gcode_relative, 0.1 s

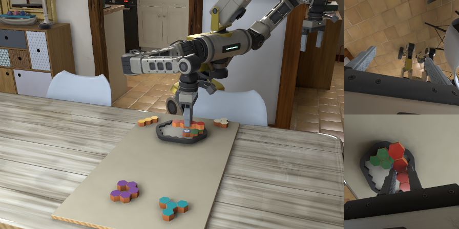R 364 -473 92, 1 -1 -100, 62 -79 1, 26. L 352 265 249, 0 0 -100, 0 -100 0, 110. Base. Camera 1271 -1246 645, -72 56 -40, 61 79 -1

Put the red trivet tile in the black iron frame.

T1 G91 G1 X-17.9 Y12.0 Z-1.4 A0.0 B0.0 C-1.1 S16.2
